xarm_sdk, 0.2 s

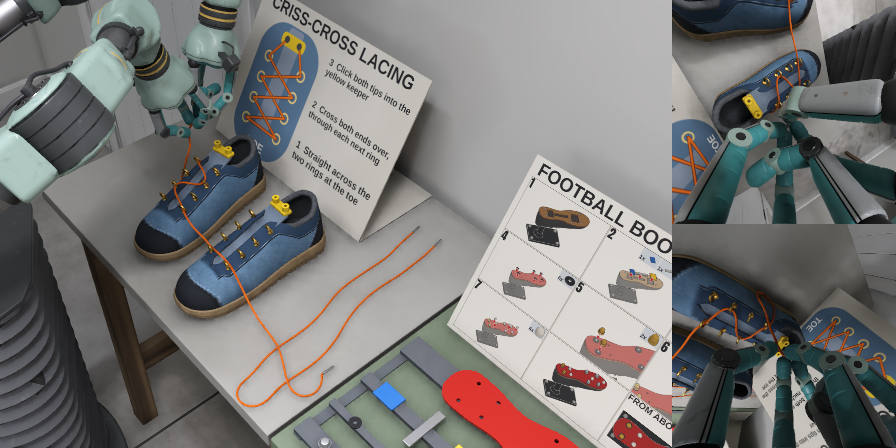R 508 158 179, 30 22 -93, 73 57 37, 8, tips 0 -17 147, 8 5 145, -9 5 145. L 527 173 184, -31 -25 -92, -71 -59 39, 10, tips 0 -28 100, 5 -2 144, -5 -2 144. Base. Camera 461 -954 1000, 18 69 -70, 97 -26 0
right.set_servo_cartesian([507.8, 157.5, 178.6, 158.2, 0.6, 127.9])
right.set_gripper_position(48)
right.move_thumb(0.0, -16.9, 146.5)
right.move_index(8.0, 4.6, 145.0)
right.move_middle(-8.5, 4.8, 145.3)
left.set_servo_cartesian([527.0, 172.9, 184.4, 156.8, 0.1, -50.3])
left.set_gripper_position(58)
left.move_thumb(0.0, -27.7, 100.4)
left.move_index(4.6, -2.4, 144.1)
left.move_middle(-5.4, -2.2, 144.3)
base.move(0.0, 0.0, 0.0)

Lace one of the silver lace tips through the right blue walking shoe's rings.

right.set_servo_cartesian([507.7, 157.5, 178.7, 158.2, 0.6, 127.9])
right.set_gripper_position(0)
right.move_thumb(0.0, -16.7, 146.4)
right.move_index(0.2, -0.1, 141.6)
right.move_middle(0.1, 0.0, 141.3)
left.set_servo_cartesian([527.1, 173.0, 184.4, 156.8, 0.1, -50.3])
left.set_gripper_position(127)
left.move_thumb(0.0, -27.6, 100.5)
left.move_index(-14.8, -2.2, 132.3)
left.move_middle(12.4, 2.7, 132.9)
base.move(0.0, -0.2, 0.0)
